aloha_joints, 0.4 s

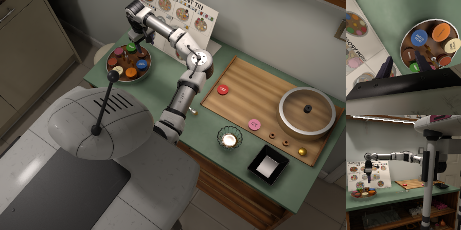R joints -2 96 -91 81 -85 90 7, 677 401 112, 1 -1 -100, -97 24 -1, 59. Torso joints 638. Base. Camera 45 -337 1312, 31 32 -89, 58 -81 -9
[-0.040, 1.668, -1.589, 1.410, -1.482, 1.575, 0.120, 0.54, 0.638, 0.000, 0.000, 0.000]

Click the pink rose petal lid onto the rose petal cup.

[0.245, 1.687, -1.573, 1.660, -1.457, 1.568, 0.276, 0.54, 0.638, 0.000, 0.000, 0.000]
